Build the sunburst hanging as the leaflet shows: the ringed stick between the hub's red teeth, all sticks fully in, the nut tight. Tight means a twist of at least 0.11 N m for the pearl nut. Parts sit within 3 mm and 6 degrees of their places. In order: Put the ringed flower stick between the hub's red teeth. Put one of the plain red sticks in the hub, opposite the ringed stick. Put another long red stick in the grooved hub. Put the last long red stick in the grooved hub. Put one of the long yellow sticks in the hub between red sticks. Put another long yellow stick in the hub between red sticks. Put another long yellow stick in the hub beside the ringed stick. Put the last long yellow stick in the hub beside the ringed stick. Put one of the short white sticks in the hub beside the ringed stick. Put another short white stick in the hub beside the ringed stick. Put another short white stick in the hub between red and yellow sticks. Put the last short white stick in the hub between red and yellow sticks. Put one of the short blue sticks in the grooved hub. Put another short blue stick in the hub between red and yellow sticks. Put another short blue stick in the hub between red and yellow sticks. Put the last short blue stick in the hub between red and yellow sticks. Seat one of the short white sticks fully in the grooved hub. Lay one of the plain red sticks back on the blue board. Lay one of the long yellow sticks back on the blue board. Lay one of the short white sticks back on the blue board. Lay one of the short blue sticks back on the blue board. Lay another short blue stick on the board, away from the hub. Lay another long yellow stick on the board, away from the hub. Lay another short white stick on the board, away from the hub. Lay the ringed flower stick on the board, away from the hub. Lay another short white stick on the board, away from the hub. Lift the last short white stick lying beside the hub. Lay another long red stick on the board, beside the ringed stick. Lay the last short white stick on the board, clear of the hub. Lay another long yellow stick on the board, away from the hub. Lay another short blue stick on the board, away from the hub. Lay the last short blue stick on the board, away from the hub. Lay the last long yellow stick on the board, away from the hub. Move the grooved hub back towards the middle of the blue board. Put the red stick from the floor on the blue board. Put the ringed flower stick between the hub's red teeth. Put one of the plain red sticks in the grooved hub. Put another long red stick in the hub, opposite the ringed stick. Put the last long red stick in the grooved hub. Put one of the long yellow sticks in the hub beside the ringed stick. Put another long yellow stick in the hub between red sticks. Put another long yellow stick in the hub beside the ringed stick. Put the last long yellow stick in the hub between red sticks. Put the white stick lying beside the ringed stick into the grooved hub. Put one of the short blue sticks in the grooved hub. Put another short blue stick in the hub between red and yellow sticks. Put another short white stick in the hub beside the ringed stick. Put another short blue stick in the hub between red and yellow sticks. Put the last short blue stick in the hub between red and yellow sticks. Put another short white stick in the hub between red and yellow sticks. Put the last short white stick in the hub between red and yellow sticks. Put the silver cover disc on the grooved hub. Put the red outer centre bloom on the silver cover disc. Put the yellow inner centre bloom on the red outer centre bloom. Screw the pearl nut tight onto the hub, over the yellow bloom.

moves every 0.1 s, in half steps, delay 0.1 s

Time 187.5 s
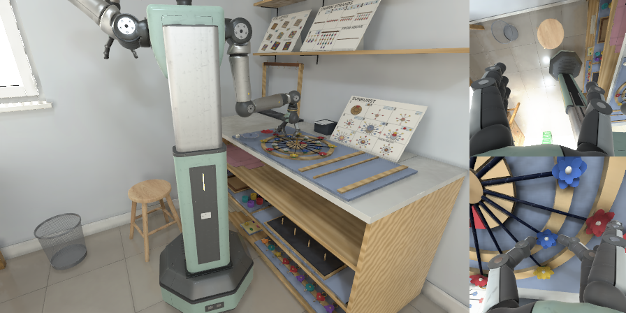C522 R584617618496600503424495565036t500471645i523594637m500524647r477587641e513564566 L346498610500600500596500526126t500576645i523426647m500426647r477426647e322424540

Rt500498500m500501500
Rt500495500m500504500
Rt500496500i500502499m500505500r500503498
Rt500498500i500505496m500505500r500509494
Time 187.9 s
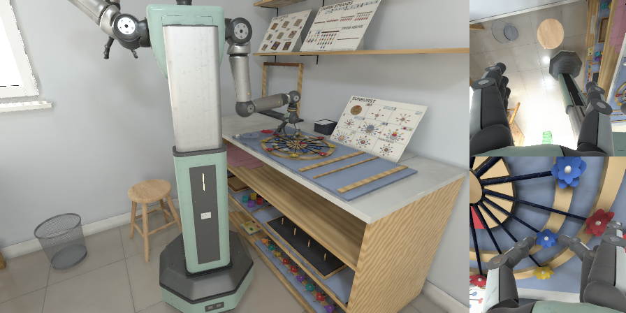C522 R584617618496600503424495565042t500468645i523594636m500527647r477587641e513564566 L346498610500600500596500526126t500576645i523426647m500426647r477426647e322424540

Rm500504500r500512491
Rr500511491
Ri500504496r500508494
R501496498i500504496r500505496
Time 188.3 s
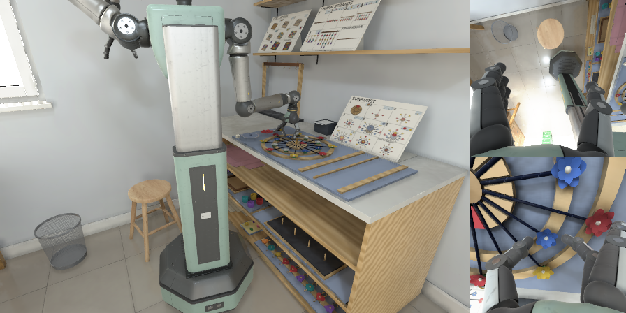C522 R584617618496600503424495565046t500467645i523598633m500531647r477601631e513564566 L346498610500600500596500526126t500576645i523426647m500426647r477426647e322424540

R501492498r500503498
R501486498
R500476496i500506494r500502498
R496472488500506500500
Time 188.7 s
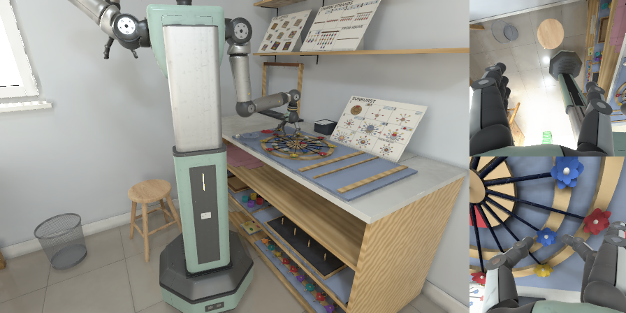C522 R584614618496600503424495565046t500467645i523598633m500531647r477602630e514564565 L346498610500600500596500526126t500576645i523426647m500426647r477426647e322424540

R488474474502514501500i500504496r500501499e499498474
R487482473501514503500i500504496r500502498e494498476
R493490485501508503500e495500490
Ri500504496
